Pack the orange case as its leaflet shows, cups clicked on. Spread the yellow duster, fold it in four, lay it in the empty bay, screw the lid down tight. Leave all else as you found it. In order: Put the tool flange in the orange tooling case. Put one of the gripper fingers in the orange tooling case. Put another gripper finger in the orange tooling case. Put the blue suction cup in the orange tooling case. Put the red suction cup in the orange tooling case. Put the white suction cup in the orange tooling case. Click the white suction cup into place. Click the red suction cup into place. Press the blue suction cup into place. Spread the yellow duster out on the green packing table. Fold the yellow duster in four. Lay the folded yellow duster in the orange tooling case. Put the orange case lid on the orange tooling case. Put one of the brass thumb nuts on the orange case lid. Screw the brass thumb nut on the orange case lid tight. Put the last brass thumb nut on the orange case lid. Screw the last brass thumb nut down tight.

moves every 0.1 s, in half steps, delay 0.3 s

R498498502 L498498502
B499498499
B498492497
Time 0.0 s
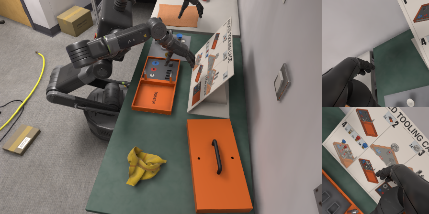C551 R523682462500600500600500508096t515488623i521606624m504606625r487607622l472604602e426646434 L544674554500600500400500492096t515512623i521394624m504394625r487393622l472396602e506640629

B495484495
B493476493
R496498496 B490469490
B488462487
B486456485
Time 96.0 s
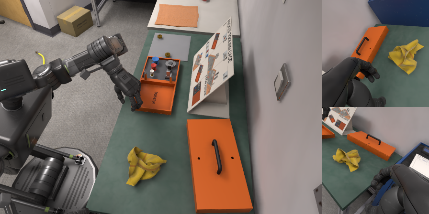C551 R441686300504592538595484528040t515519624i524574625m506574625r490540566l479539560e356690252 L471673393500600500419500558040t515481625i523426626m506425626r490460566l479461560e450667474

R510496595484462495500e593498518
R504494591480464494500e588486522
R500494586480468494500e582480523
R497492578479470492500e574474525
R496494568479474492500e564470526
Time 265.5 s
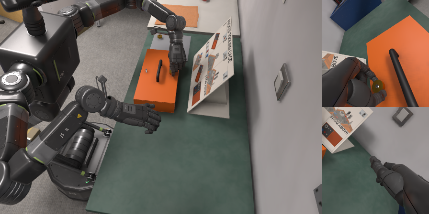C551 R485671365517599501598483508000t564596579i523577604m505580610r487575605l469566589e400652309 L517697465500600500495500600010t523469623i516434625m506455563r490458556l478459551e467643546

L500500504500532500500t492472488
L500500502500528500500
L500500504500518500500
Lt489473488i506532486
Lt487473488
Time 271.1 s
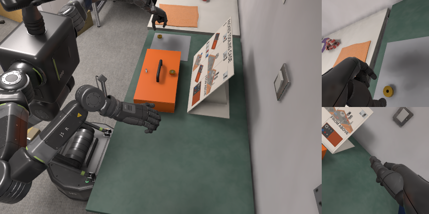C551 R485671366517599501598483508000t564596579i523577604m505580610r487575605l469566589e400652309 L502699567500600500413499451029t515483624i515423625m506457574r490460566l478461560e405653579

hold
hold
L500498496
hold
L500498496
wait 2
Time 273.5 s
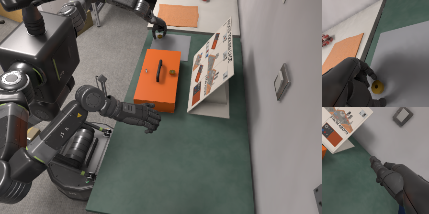C551 R485671366517599501598483508000t564596579i523577604m505580610r487575605l469566589e400652309 L502714567500600500413500451024t515480624i515425625m506457574r490460566l478461560e406652579

Lt501495499i501506499m500500499r500500499l501500499
Lt501489497i502512497m500500497r500500497l501500497
Lt501486496i502515496
Lm500500497r500500497l501500497
Lt501485496i502515496m500500497r500500497l501499497
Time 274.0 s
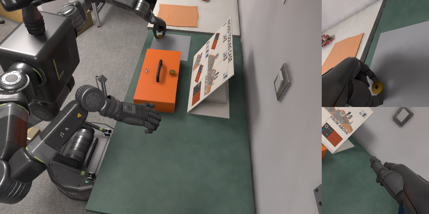C551 R485671366517599501598483508000t564596579i523577604m505580610r487575605l469566589e400652309 L502714567500600500413500451013t515473624i515432625m506457573r490460565l479461559e406652579

Lm500500497
Lm500500497r500500497l500500498
Lm500500497r500499497l500500498
hold
L500488500m500500497r500499498l500499498
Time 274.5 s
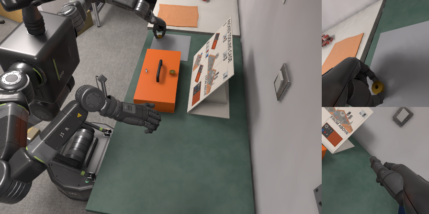C551 R485671366517599501598483508000t564596579i523577604m505580610r487575605l469566589e400652309 L502714567500600500413500451012t515472624i516434625m506457568r490460560l479460554e406652579

L500468498
L499442492500498500500
L496416480500496500500m500499499r499499499l500499499e498508498
L493400465500496500500
L492392453500496500500
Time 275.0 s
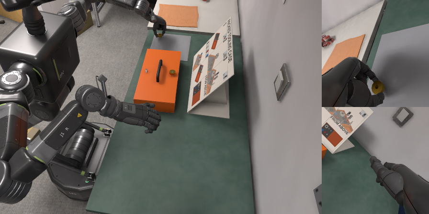C551 R485671366517599501598483508000t564596579i523577604m505580610r487575605l469566589e400652309 L502710567500600500413500451012t515472624i516434625m506457564r490459557l479459552e406652579

L489398441500496500500m500499499r500498499
L488412431500494500500
L485436416500492502500
L483464398500492502500
L482484386502492502500
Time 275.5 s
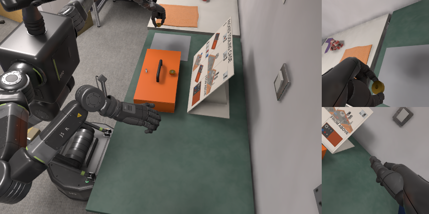C551 R485671366517599501598483508000t564596579i523577604m505580610r487575605l469566589e400652309 L500687556501600500415500447012t515472624i516434625m506455563r490458556l478459551e408652579

L480494382500492500500
L478494380500492500500
Re500502500 L478494382500492502500e594454462
Re498494500 L478496382500492502500e601446451
L478496382500492502500e606446435
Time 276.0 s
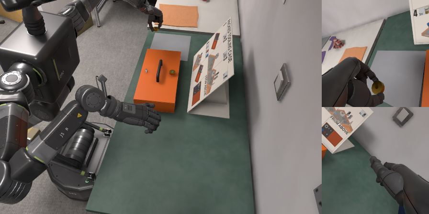C551 R485671366517599501598483508000t564596579i523577604m505580610r487575605l469566589e400652309 L496680530501600500419501441012t515472624i516434625m506455562r490457556l478459551e423645577

L478498382500492502500e607454425
L478498382498492500500e603448407
L478498382498492500500e589428395
L478498384498492500500e572408384
L478502390500492500500e559410377
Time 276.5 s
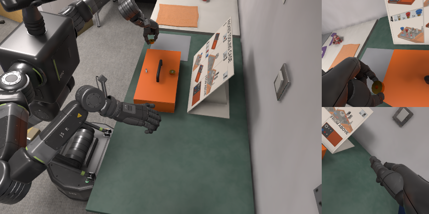C551 R485671365517599501598483508000t564596579i523577604m505580610r487575605l469566589e400652309 L490680498500600500424500436012t515472624i516434625m506455562r490457556l478459551e453631558

L479510402500492500500e543422379
L483518422e527440398
L490520449498496502500e514462429
L494514473
L497506492
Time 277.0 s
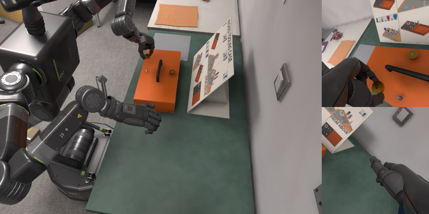C551 R485671365517599501598483508000t564596579i523577604m505580610r487575605l469566589e400652309 L485682472500600501428501431012t515472624i516434625m506455562r490457556l478459551e467611529

hold
hold
hold
Lt502485496
hold
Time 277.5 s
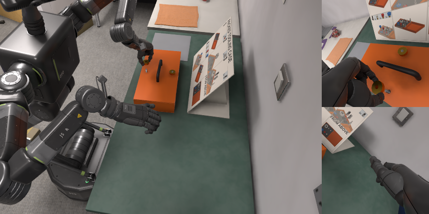C551 R485671365517599501598483508000t564596579i523577604m505580610r487575605l469566589e400652309 L485684468500600500429500430012t515472624i516434625m506455562r490457556l478459551e468609524

L498498504
L497498506
hold
hold
hold
L498508502
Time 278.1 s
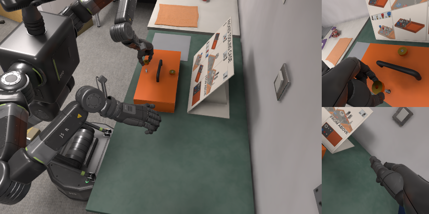C551 R485671365517599501598483508000t564596579i523577604m505580610r487575605l469566589e400652309 L485684469499600500429499430012t516471624i516434625m506455562r490457556l478459551e468610525

L498520502
L496530502
L498534502
L498530502500500498500
L498522502
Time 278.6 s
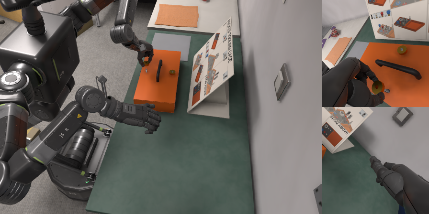C551 R485671365517599501598483508000t564596579i523577604m505580610r487575605l469566589e400652309 L484688469499600500428499430012t516471624i516434625m506455562r490457556l478459551e469611524

L498512502
L498508502
hold
hold
hold
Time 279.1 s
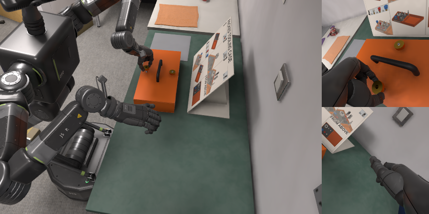C551 R485671365517599501598483508000t564596579i523577604m505580610r487575605l469566589e400652309 L484693469500600500429500430012t516471624i516434625m506455562r490457556l478459551e471614523

L498508502
L500516502500506500500
L500514504500544500500e489502529
L500504504500584500500e472502570
L498500504500610500500
L498502504500616500500e443522621
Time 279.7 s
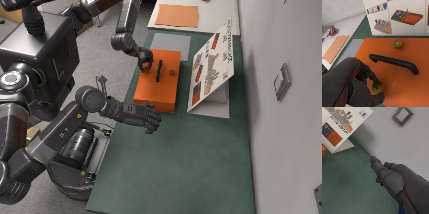C551 R485671365517599501598483508000t564596579i523577604m505580610r487575605l469566589e400652309 L484695469500600500428500431012t516471624i516434625m506455562r490457556l478459551e472616522

L498502504498618500500
L498500502498616500500e422538614
L498500502498606500500
L498502502500594500500
L498502502500586500500t499486496i502515495e460512539
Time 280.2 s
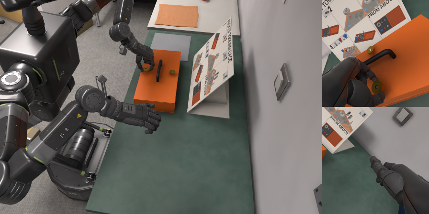C551 R485671365517599501598483508000t564596579i523577604m505580610r487575605l469566589e400652309 L485696469500600500400500509012t517471624i516434625m506455562r490457556l478459551e461619545

L498502502498578500500
L498502502498574500500e486524519
L500502502498570502500e498548518
L500500502500574502500e511558509
L500500502498576502500e520558502
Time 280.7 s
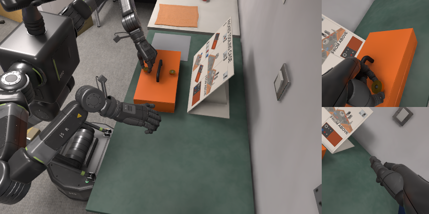C551 R485671365517599501598483508000t564596579i523577604m505580610r487575605l469566589e400652309 L485696469500600501437499578012t517471624i515433625m506455562r490457556l478459551e448624560

L498500502498580500500e527554488
L498500502500590500500
L498500502500602502500
L498500500500612502500
L498500500500616502500e569510426
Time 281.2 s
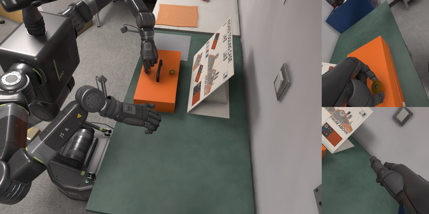C551 R485671365517599501598483508000t564596579i523577604m505580610r487575605l469566589e400652309 L485696469501600500503500600012t517471624i515433625m506455562r490457556l478459551e453638560

L498500500500618502500
L496500500502618502500t499488496i502517495e562496411
L496500500502616500500e556488407
L496500502502616500500e546482412
L498500502502616500500
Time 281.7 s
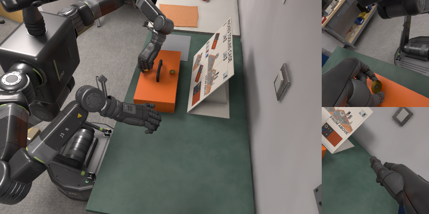C551 R485671365517599501598483508000t564596579i523577604m505580610r487575605l469566589e400652309 L485696469501600499583500556012t516470624i515433625m506455562r490457556l478459551e469640542

L498498502502612500500e529486426
L498498502502576500500
L498498502502536500500
hold
hold
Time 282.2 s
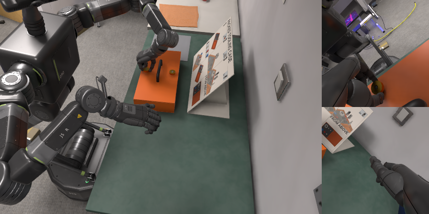C551 R485671365517599501598483508000t564596579i523577604m505580610r487575605l469566589e400652309 L485696469500600499593499464012t516472624i515434625m506455562r490457556l478459551e477636524

Lt499485496i502515496
Lt499492498i501508498e500492496
L500500502500504500500t500499500i500501500e501486492
L500500500500506500500t500501500i500499500e501484490
L500500500500508500500t500502500i500499500e501484488
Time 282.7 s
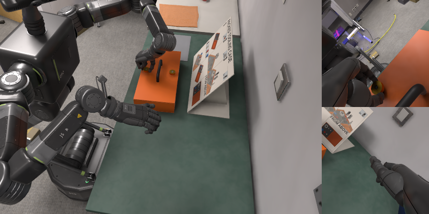C551 R485671365517599501598483508000t564596579i523577604m505580610r487575605l469566589e400652309 L485696469500600500590500456012t516472624i515434625m506455562r490457556l478459551e477636523

L500500502500486500500t500502500i500499500e495488506
L500498504498438500500t500503500i500498500
L500498504498398500500t500505500i500495500m500501504r500501502l500501502
L501498506500382500500t500505500i501494500m500501506r500502506l501503503
L500498504500378500500i501497500m500500506r500501504l501502505e458510589
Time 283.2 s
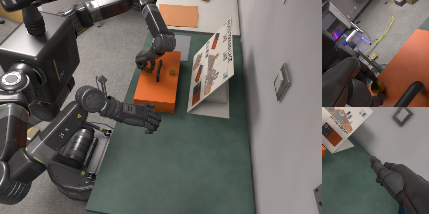C551 R485671365517599501598483508000t564596579i523577604m505580610r487575605l469566589e400652309 L485696468500600501590500456016t515474624i515431625m506455562r490457556l478459551e477633522

L498496504498378500500i500499500m500500506r500503504e445500596
L498496504498376500500t500501500m500500505r500502504
L498496504498376500500m500501504l500500502e432496588
L496498504498380500500m500501503
L496496502498386500500r500499502l500500502
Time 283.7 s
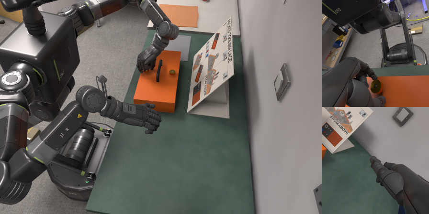C551 R485671365517599501598483508000t564596579i523577604m505580610r487575605l469566589e400652309 L485696469500600501582499557024t515479624i515426625m506456571r490460562l479461556e466635546

L496496502498394498500m500500501e437484553
L496496500498406498500l500500502
L496496500498418500500
L496498500500424500500
L496498500500426500500e487496509
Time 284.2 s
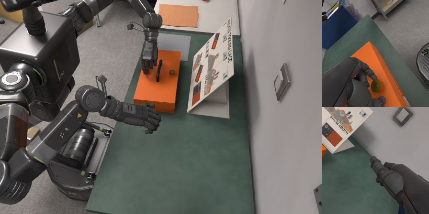C551 R485671365517599501598483508000t564596579i523577604m505580610r487575605l469566589e400652309 L485696470500600501499499600023t515480624i515426625m506457574r490460565l478461559e450632561

L496498498500426500500
L498498500500426500500
L498498500500422500500
L498498498500414498500
L500498498500406498500e557472443
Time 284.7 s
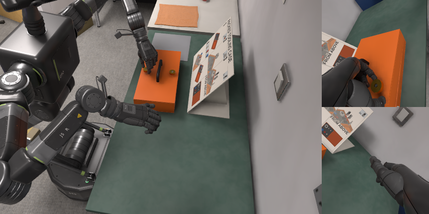C551 R485671365517599501598483508000t564596579i523577604m505580610r487575605l469566589e400652309 L484696470499600500439499579023t515480624i515426625m506457574r490460566l478461560e448630562

L500498498500396498500
L500498498500386500500
L498498496500378500500e584468369
L498498498502380500500t500499500i500502500
L498498500504414500500t500493500i500507500
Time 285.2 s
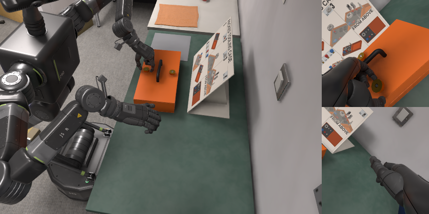C551 R485671365517599501598483508000t564596579i523577604m505580610r487575605l469566589e400652309 L484696470500600500403500522023t515480624i515426625m506457574r490460566l478461560e458626552

L496498500502452500500t499489500i500511500
L498498502t500498500i500503500
Lt500494499i501507498m500500498r500500498l501500498
Lt501489497i502513496m500500497r500500497
Lt501487496i502514496m500500497l501499497
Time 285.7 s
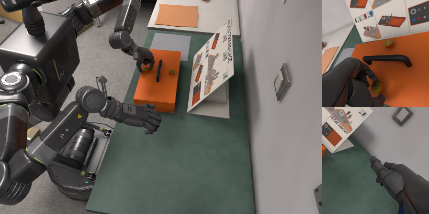C551 R485671365517599501598483508000t564596579i523577604m505580610r487575605l469566589e400652309 L484696468501600500417500444014t515473624i515431626m506457574r490460566l478461560e472622528

Lt501486496i502515496m500500497r500500497
L498498502500520502500t501494499i501508499m500500497r500500497l501500497
L498498504500564502500t500496500i500507499m500500497r500500497l500500498e471500560
L497500506500602500500m500500497r500500497l500500498
L497500506500618500500t500495499i501507498m500500497l500500498e429522622
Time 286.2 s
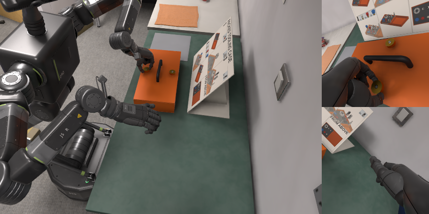C551 R485671365517599501598483508000t564596579i523577604m505580610r487575605l469566589e400652309 L484696468500600500415500447013t515472624i515432625m507457570r490460562l479460556e472623529

L498500504498618500500t500493498i502509498m500500497r500499498l500499498
L498498502498608498500t500492498i502510498m500500497r500499498l500499498e419524601
L498498502498600498500t499490497i502513497m500499498
L498498502500590500500t499489497i502515496m500499498r499499499l500499499e448510548
L498500502498582502500r499499499l500499499
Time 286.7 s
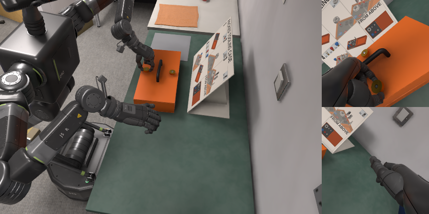C551 R485671365517599501598483508000t564596579i523577604m505580610r487575605l469566589e400652309 L484696469499600501404499527012t516471624i515433625m507457565r490459558l479460553e460626550

L498498502498576502500m500499499
L498498504498574500500r500499499
L500498502498574500500r500498499e501528508
L500498502498574500500e514544501
L500498502500578502500e523546492
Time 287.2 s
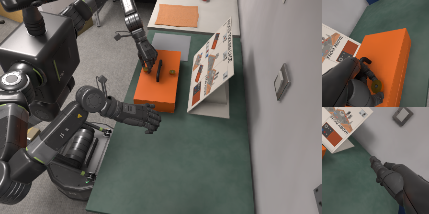C551 R485671365517599501598483508000t564596579i523577604m505580610r487575605l469566589e400652309 L485696469500600501446499584011t515470624i515432625m507455563r490458557l478458551e448629562

L498500502500584502500
L498498502500594502500
L500498502500604500500
L500498502500614500500e568510432
L500498502500620502500e571502418
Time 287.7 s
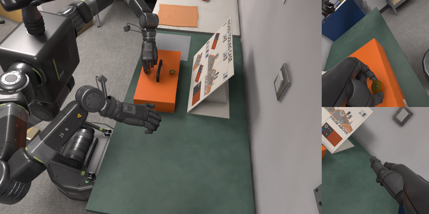C551 R485671365517599501598483508000t564596579i523577604m505580610r487575605l469566589e400651309 L485696469500600501518499598011t515470624i515432625m507455563r490457556l478458551e454638559

L500498502500624502500
L500498500502624502500e563496403
L498498502502624500500
L498498500502622500500e544490408
L498498500500620500500e534478415
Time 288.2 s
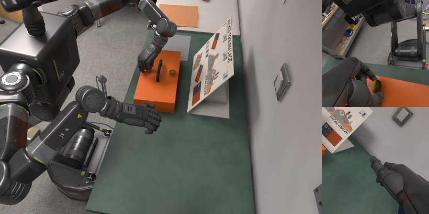C551 R485671365517599501598483508000t564596579i523577604m505580610r487575605l469566589e400652309 L485697469500600499593500537011t515470624i515432625m507455563r490457556l478458551e470639539

L498498502502588500500e519470439
L500498502502544500500
hold
hold
hold
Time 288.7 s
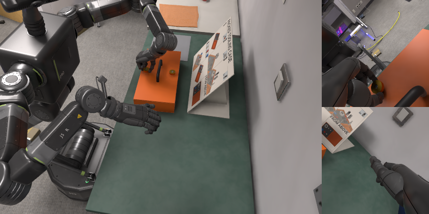C551 R485671365517599501598483508000t564596579i523577604m505580610r487575605l469566589e400652309 L485696468500600500591500458012t515471624i515433625m507455563r490457556l478458551e477636524

L500498502500500498500t501493498i502510498
L500498502498504498500t500498500i500502500
L500498502498506500500t500501500i500499500
L500498502500498500500t500502500i500499500
L498498502500458500500t500502500i500499500
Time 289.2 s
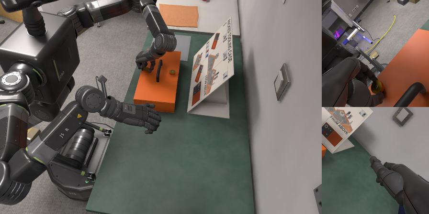C551 R485671365517599501598483508000t564596579i523577604m505580610r487575605l469566589e400652309 L485696468500600500589500455013t514471624i515432626m507455563r490457556l478458551e477635522

L498498504500412500500t500503500i500498500e482502551
L499498506498384500500t500506500i500495499m500501503r500501502l500501501
L499498506498378500500t501506500m500501507r500500504l500500503e460502585
L498500504498378500500t501505500m500502507r500501504l500501504
L498498504500378500500i501500500m500501507r500503504e444500589
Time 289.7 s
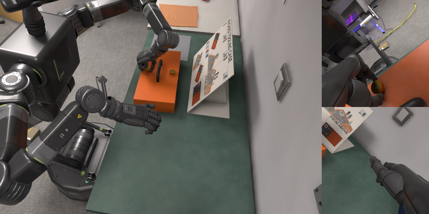C551 R485671365517599501598483508000t564596579i523577604m505580610r487575605l469566589e400652309 L485696469500600500600500500018t514475624i515428625m507455563r490457556l478458551e474636531

L498498502500378500500i500501501m500500505r500503504l501502504
L498496502498378500500r500501504e428494586
L496496502498382500500r500499503l501501503
Re500500500 L496498502498386498500r500500502e432480560
L496498502498400498500r500500502l500500502
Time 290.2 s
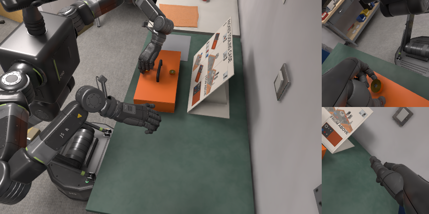C551 R485671365517599501598483508000t564596579i523577604m505580610r487575605l469566589e400652309 L485697469500600501550499587023t515480624i515426625m507457573r490460563l478461557e460636552

L496498500498416498500e460470527
L494498499498424500500
L496498500500426500500e483492513
L496498500500426500500
L498498500500426500500
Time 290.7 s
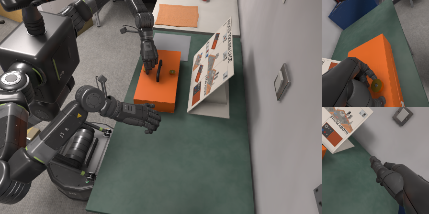C551 R485671365517599501598483508000t564596579i523577604m505580610r487575605l469566589e400652309 L485697470500600501477499597023t515480624i515426626m507456574r490460566l478461560e450632561

L498498498500424500500
L498498498500416500500
L500498498500408498500
L500498498500400498500e569470424
L500498498500388500500
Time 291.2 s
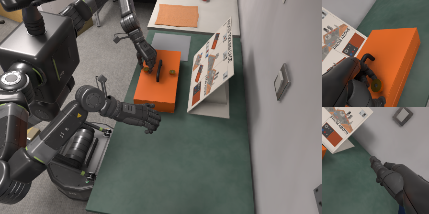C551 R485671365517599501598483508000t564596579i523577604m505580610r487575605l469566589e400652309 L484697470499600500423499564024t515480624i515426626m507456574r490460566l478461560e449630561

L498498498500380500500e583466373
L498498498502378500500i500502500
L498498498502402500500t500495501i500507500
L498498498502442500500t500489501e528492438
L498498502502474500500t500490500i500507499
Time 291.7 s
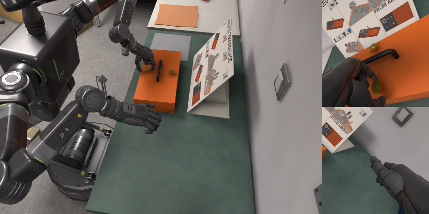C551 R485671365517599501598483508000t564596579i523577604m505580610r487575605l469566589e400652309 L484697469500600499403499478023t515480624i515426626m507456574r490460566l478461560e465624542

Lt500495500i500502500
Lt500497499i501507499
Lt501490497i502513497m500500498r500500498l501500498
Lt501489496i502514496m500500497r500500497
L498500502500510500500t501490497m500500497l501500497
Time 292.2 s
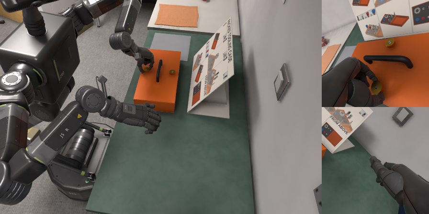C551 R485671365517599501598483508000t564596579i523577604m505580610r487575605l469566589e400652309 L484696469500600500418500443014t515473625i515431626m507456574r490460566l478461560e472622528

L498500502500552500500t501492498i501509498m500500497r500500497
L496498504500592502500t500490498i501510498m500500497r500500497l501500497e456508590
L495498506498616502500m500500497r500500497
L497498506498620500500t499490498i502512497m500500497r500500497l500500498e417528627
L498498504498614498500t499489497i502515496m500500497r500499497l500500498
L498500504500606500500t499488496i502516495m500500497l500499498e424518586
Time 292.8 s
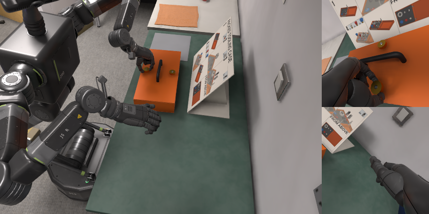C551 R485671365517599502598483508000t564596579i523577604m505580610r487575605l469566589e400652309 L484697469499600501402499481012t516471624i515432626m507456569r490460561l479461556e465624542

L498500504498594500500t499486496i503518495m500500497r500499498l500499498
L500500504498584500500m500499498r500499498
L500500504498576500500l500499499
L500500504498574502500t498487496m500499499r499499499l500499499
L500500502498572502500e499518506
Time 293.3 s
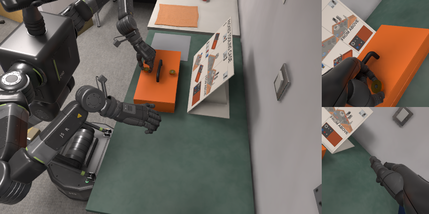C551 R485671365517599501598483508000t564596579i523577604m505580610r487575605l469566589e400652309 L484697469500600501425499566011t517470624i515433626m507456564r490459558l479460552e449629561

L500500502500572500500e512536501
L500500502500572500500e519546494
L500500502500582502500
L500500502500592502500
L500500502500602502500
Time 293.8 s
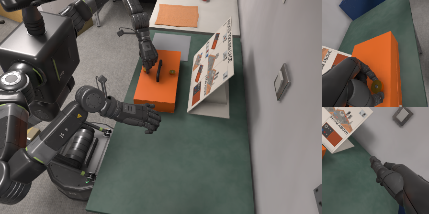C551 R485671365517599501598483508000t564596579i523577604m505580610r487575605l469566589e400652309 L485697469501600501477500597011t516470624i516432626m507455563r490458556l478459551e450635562

L500500502500612502500
L500500502500618502500e571506422
L500500500500624502500
L500500500502624500500t501488497r500499499l500499499e567494401
L500498500502624500500
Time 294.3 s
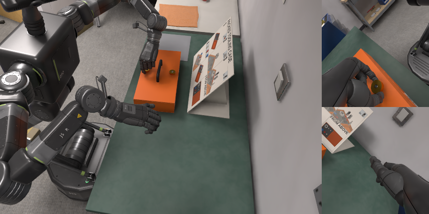C551 R485671365517599501598483508000t564596579i523577604m505580610r487575605l469566589e400652309 L485697469501600500548500588011t515470624i516432626m507455563r490458556l478459551e460639554

L498498500502624498500e546494410
L498500500502622500500e535486417
L498498500502600500500e524470428
L500498502502558500500t500488496i502515495
Lt500486496i502517495
